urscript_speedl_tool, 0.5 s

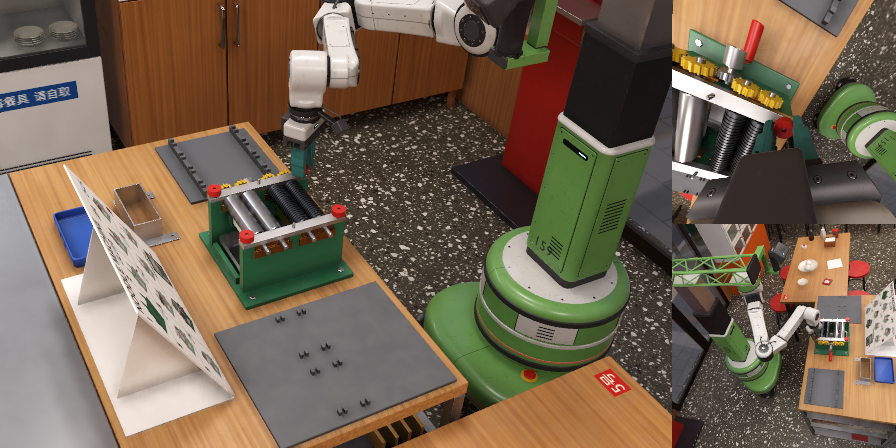R -8 983 1455, 0 100 0, 42 0 91, 26. Base. Camera 1953, 4 61 79, 100 -6 0

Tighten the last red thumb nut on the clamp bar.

speedl(in_tool([0.001, 0.000, 0.000, 0.00, 0.00, 0.31]), a=5)
rq_move(145)
set_base([0.000, 0.000, 0.000])
